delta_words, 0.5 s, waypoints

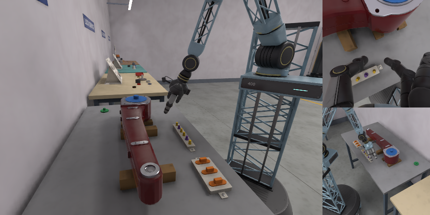R 43 319 874, -39 91 12, 25 -2 97, 44, tips 0 -35 176, 30 124 158, 0 32 178, -30 124 157. Camera 441, 0 34 94, 100 -1 0

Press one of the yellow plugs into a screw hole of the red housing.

R right 53 down 43 near 23 cw 10 tipright 1 close 1t500500500i500500499m500501500r500501500
